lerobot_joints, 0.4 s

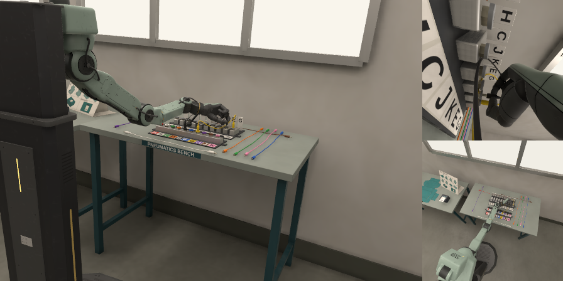R joints 10 49 45 -70 -47 8, 863 -339 934, -3 -92 -40, 97 -12 21, 0, tips 21 43 128, 25 67 130, 8 54 75, -13 51 67. Torso joints 550. Base. Camera -867 -839 1400, 90 31 -31, 35 -94 7
{"j1.pos": 10.3, "j2.pos": 49.5, "j3.pos": 44.8, "j4.pos": -70.5, "j5.pos": -47.3, "j6.pos": 7.7, "grip.pos": 0, "thumb_x.pos": 21.0, "thumb_y.pos": 42.6, "thumb_z.pos": 127.9, "index_x.pos": 25.4, "index_y.pos": 66.8, "index_z.pos": 129.9, "middle_x.pos": 8.0, "middle_y.pos": 53.9, "middle_z.pos": 75.4, "ring_x.pos": -13.5, "ring_y.pos": 51.3, "ring_z.pos": 67.2, "t1.pos": 549.5, "forward.pos": 0.0, "left.pos": 0.0, "turn_left.pos": 0.0}

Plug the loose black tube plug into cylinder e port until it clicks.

{"j1.pos": 10.3, "j2.pos": 49.7, "j3.pos": 43.9, "j4.pos": -71.0, "j5.pos": -47.0, "j6.pos": 8.6, "grip.pos": 0, "thumb_x.pos": 25.9, "thumb_y.pos": 67.6, "thumb_z.pos": 113.9, "index_x.pos": 29.4, "index_y.pos": 43.8, "index_z.pos": 114.9, "middle_x.pos": 8.0, "middle_y.pos": 53.1, "middle_z.pos": 76.0, "ring_x.pos": -13.4, "ring_y.pos": 50.9, "ring_z.pos": 67.5, "t1.pos": 549.4, "forward.pos": -0.1, "left.pos": 0.0, "turn_left.pos": 0.0}
